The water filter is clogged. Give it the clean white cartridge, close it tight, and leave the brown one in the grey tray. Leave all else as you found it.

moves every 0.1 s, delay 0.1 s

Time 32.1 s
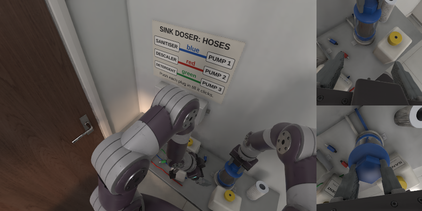C545 R592686331500600500556501417041e578572292 L552676322564577506510500400094e510563313

R500498500
hold
R499497499
R499489499
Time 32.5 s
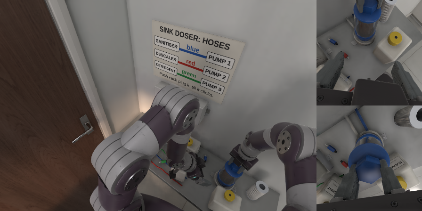C545 R592686331499600500556500417041e578572292 L552676322564577506510500400094e510563313

R499478498
R499465498
R499455499
R499450499
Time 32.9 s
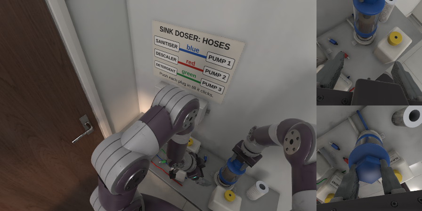C545 R592672331499600500556501417041e576563286 L552676322564577506510500400094e510563313

R500450499
R505453495500502500500
R512459489500504500500
R525474480500508500500
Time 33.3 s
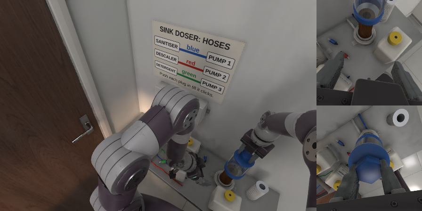C545 R595652329500600501554501416041e574553277 L552676322564577506510500400094e510563313

R536491471500512500500
R541498468499514500500
R542499467499515499500 L502500499
R542499467500515499500 L513505501500497500500
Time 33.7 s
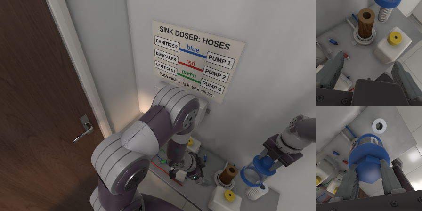C545 R611650316499600501536501407041e580551270 L553677322564577506510500400094e510564313

R541499467500514499500 L525511504500493500500
R542499467499514499500 L537516505500489499500
R542499467499515500500 L545519507500487499500
R541499467500515500500 L548520507500487500500
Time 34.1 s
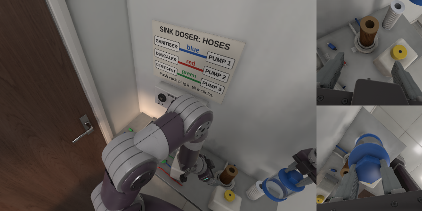C545 R630650302499600501515501401041e589551264 L568684325563576516524500403094e521572309

R541499467500514499500 L546519507500487500500
R540498467499514499500 L536515505500489499500
R538498469499514499500 L525510503500493499500
R530498476500511499500 L512505502501496499500
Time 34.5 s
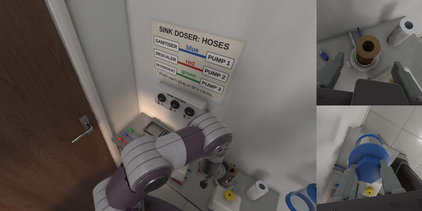C545 R647650289499600501493501400041e598554258 L585691328559577525539500408094e531581305

R521498483500508499500
R510498490 L498499500500500500500
hold
hold
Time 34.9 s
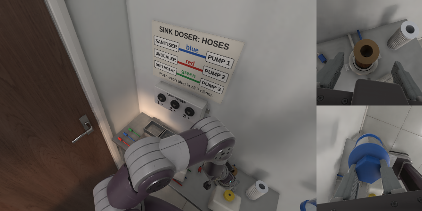C545 R653650284500600501486501401041e601555256 L586691328559576526540500408094e532581305

hold
L499499499
hold
R498498500 L498499500
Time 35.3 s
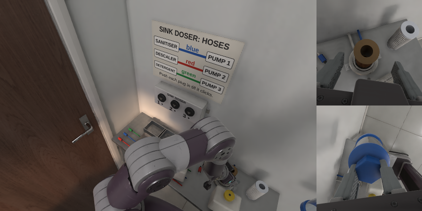C545 R654650284500600501486500401041e601555256 L586692328559576526540500408094e532581304

R497498501 L497499500
L497499500
hold
hold
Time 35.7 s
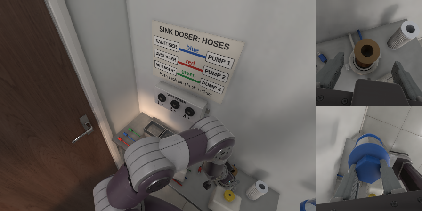C545 R653650284500600501486500401041e601555256 L585691328559576526540500408094e532581305

hold
L505508503500500500497
L511518507500500499493
L516523510
R499498500 L517525511
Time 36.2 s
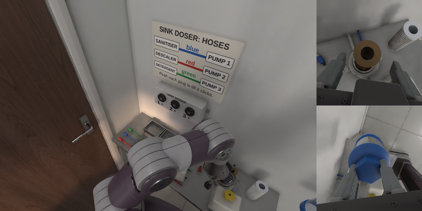C545 R653650284500600501486501401041e601555257 L589697330559576526540500408087e535589307

L515522510
L510516507
L505508504
L500501501500499500497
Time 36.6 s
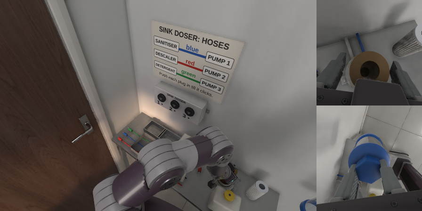C545 R653650284500600501486501401041e600555256 L595706334559576526540500408087e537598308

L498499500500499500497
L499499500500500500460
L499499500500500500460
L499498500501500499460
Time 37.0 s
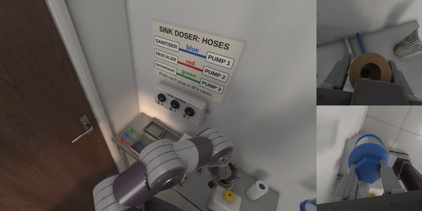C545 R653650284500600501486501401041e601555257 L596706334559576526540500409060e538598308

L499498500501500499490
L499499499500500500490
L499499499500500500490
hold
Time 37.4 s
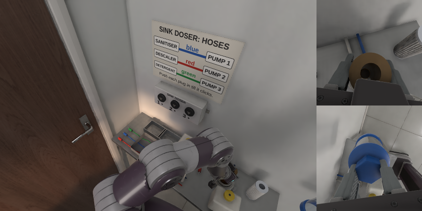C545 R653650284500600501486501401041e601555256 L596706334559576526541500409059e538598308

hold
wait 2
L498485500
L497470501
L489462506500497500500
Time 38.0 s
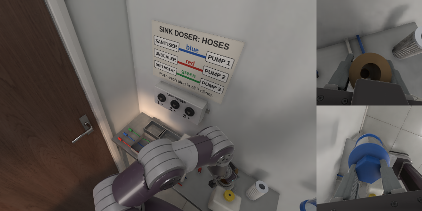C545 R653650284500600500486500401041e601555256 L595700334559576526540500409059e536592308

L479461512500494500500
L467469519500491500500
L457479525500488500500
L453484527500487500500
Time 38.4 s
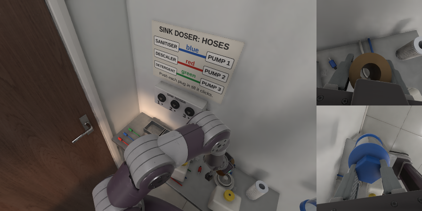C545 R653650284500600501486501401041e601555257 L582687342556576533552500414059e528579310

L452485528500486500500
L451485528500486500500
L451484528500486500500
L451484527501486501500
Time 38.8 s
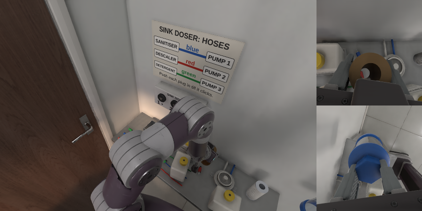C545 R653650284500600501486501401041e601555256 L562681354548576543568499426059e517571315

L451484527501486501500
L451485527500486500500
L450487527500485500500
L448491527501485500500
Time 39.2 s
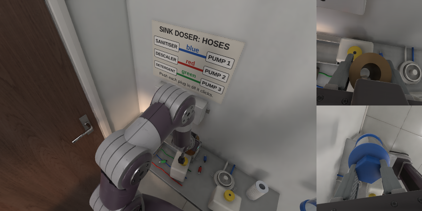C545 R654650284500600501486501401041e601556256 L541675365538576552581499442059e506565319

L447496525501486501500
L447503523500486501500
L447510521500485500500
L448517518501486500500
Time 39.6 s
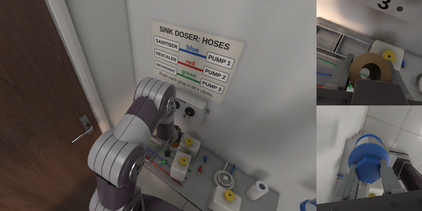C545 R654650284500600501486501401041e601556256 L519676375527576559592499460059e496566326

L450521516501487501500
L451525514500487501500
L452528513500487500500
L453530511500488500500
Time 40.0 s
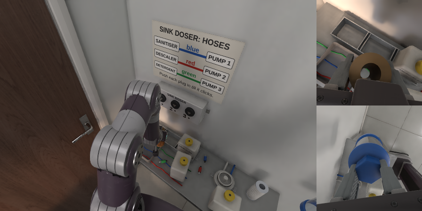C545 R654650284500600501486501401041e601555256 L498688382515576563597499477059e487575335

L455530511501489500500
L465534507501491501500
L478538504500494501500
L489534501
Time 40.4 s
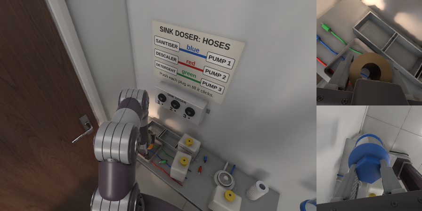C545 R654650284500600501486501401041e602555256 L484703386507576565599500490059e480590343

L496528499
L499519498
L499512498
hold
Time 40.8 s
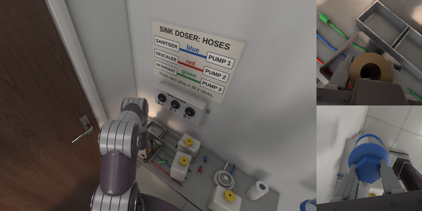C545 R654650284500600500486500401041e601555256 L483713386506576565600500490059e479600345

hold
L500501499
hold
L500501499500500500528
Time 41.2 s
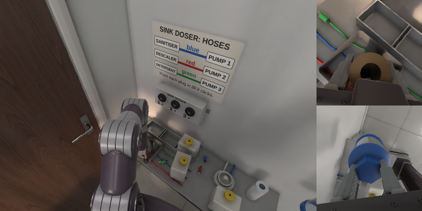C545 R654650284500600501486501401041e601556256 L483713386506576565600500491059e479600346

hold
hold
hold
L499497498500500500503
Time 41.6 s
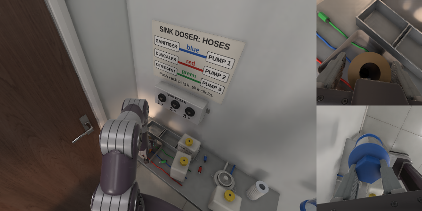C545 R654650284500600500486500401041e601555256 L483713386506576565600500491087e479600345

L498488490
L498478482500500499503
L502470473
L509467467500502500500
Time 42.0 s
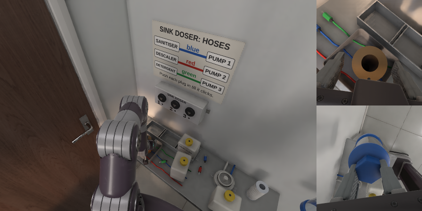C545 R654650284500600500486500401041e601555256 L484705379506576565600500491093e480592342

L524473469500504500500
L539482472500506500500
L547488475501507500500
L549490475500508499500
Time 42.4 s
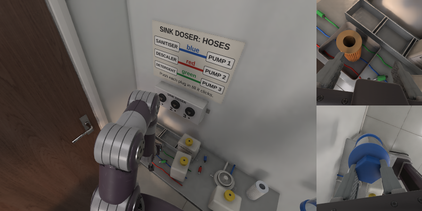C545 R654650284500600500486500401041e601556256 L498696366511576565599500483093e494583334

L549490475500508499500
L549489476500508499500
L549490475500508499500
L549491475500508499500
